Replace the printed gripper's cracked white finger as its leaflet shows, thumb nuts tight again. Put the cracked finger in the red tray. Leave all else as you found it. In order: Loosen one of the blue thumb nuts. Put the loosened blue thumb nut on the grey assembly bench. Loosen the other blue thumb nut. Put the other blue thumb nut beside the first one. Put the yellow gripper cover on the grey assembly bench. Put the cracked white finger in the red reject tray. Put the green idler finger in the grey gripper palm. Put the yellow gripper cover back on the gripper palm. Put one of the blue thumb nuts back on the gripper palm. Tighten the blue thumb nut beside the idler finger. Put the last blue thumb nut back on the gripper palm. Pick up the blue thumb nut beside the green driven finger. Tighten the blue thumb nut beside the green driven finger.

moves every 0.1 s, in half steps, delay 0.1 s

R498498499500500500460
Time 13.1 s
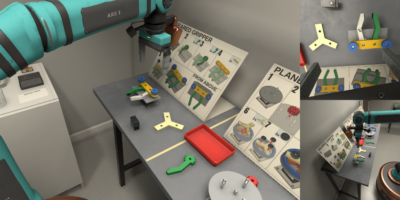C539 R507593416500600500433500575110

R493502510500522500460
R487510527500554500460
R480516540500586500464
R479520546500602500500
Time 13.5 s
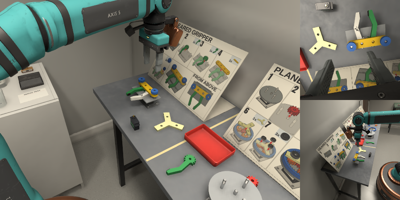C539 R506594418500600500446500584049

R479518541500608500500
R481518538500610500500
R484516535500612500500
R483516532500612500500
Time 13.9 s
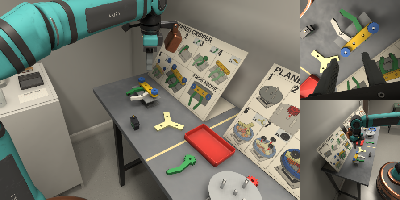C539 R503597425500600500503500600042

R483516532500612500500
R483516532501612498500
R483518532501612498500
R486518532500610500500
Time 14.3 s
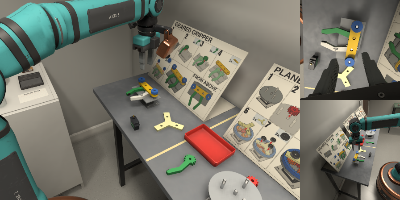C539 R500600431500600500562500579042

R483522532500610500500
R485524533500610500500
R484528535500610500500
R481534538502608501500
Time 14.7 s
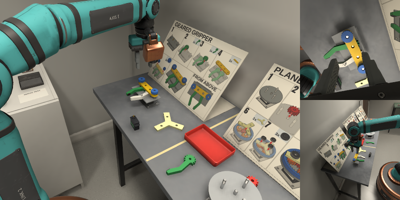C539 R498604436500600500596500528042

R483530532502586501500
R489520519502554501500
hold
hold
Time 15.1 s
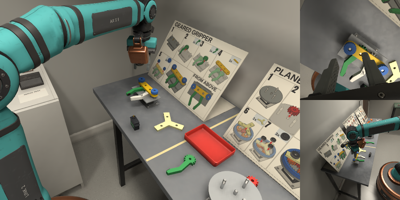C539 R496609441500600500599500483042

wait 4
R499496497
R498494496
hold
hold
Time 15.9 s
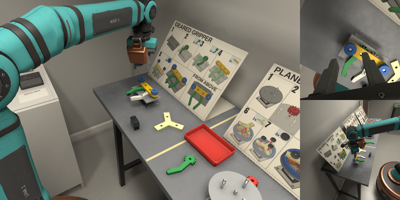C539 R495609441500600500598500482042

R499498497
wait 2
R501520498
R501542498
R501564498
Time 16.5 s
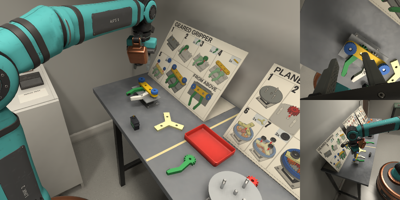C539 R495609441500600500598500482042

R501568498
R501562498
R501548498
R499530497
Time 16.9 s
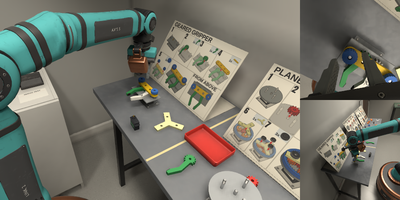C539 R496620441500600500598500482042

hold
hold
hold
hold
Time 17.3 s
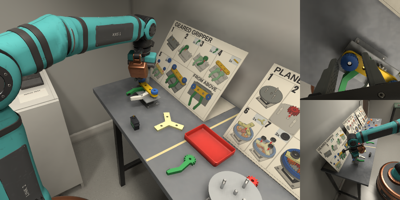C539 R496624441500600500598500482042

R499498497498500499477
hold
hold
R501498498
R501498498500476500500
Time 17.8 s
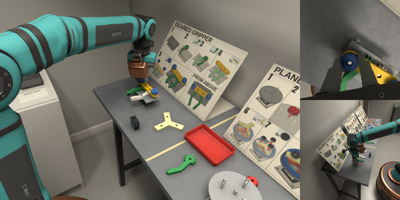C539 R496624441500600500598500482028

R501498498500434500500
R501498498500392500500
R500496500500366500500
R500496500500358500500
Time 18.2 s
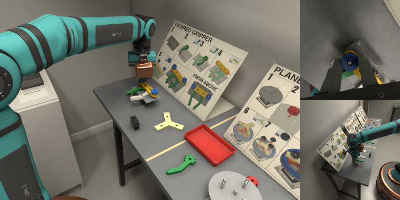C539 R496624441500600500598500518028

R500496500500356500500
R500496500500356500500
R500496500500354500500
R500496500500354500500
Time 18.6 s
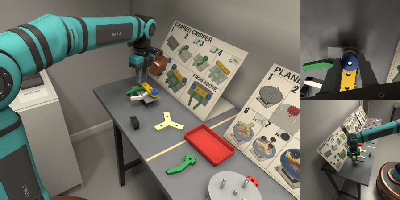C539 R496624441500600500547500589028

R500496500500354500500
R501496498500354500500
R501496498500354500500
R499496497500354500500
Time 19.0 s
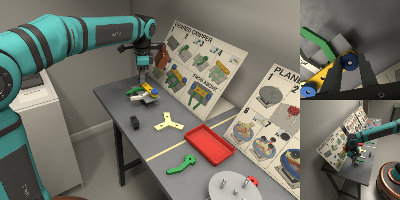C539 R496624441500600500477500597028

R499496497500356500500
R499496497500356500500
R499496497500356500500
R499496497500356500500
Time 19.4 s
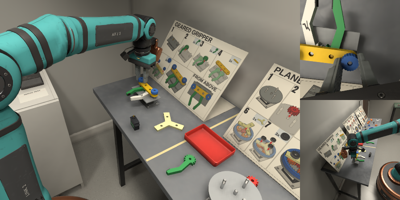C539 R496624441500600500414500551028

R501496498500356500500
R501496498500356500500
R501496498500356500500
R501496498500356500500
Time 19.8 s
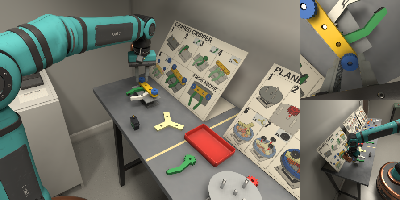C539 R496624441500600500404500472028

R501496498500356500500
R501496498500356500500
R501496498500356500500
R501496498500356500500
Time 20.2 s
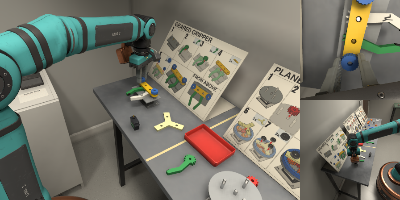C539 R496624441500600500463500407028

R501496498500356500500
R501496498500356500500
R501496498500356500500
R501496498500380500500
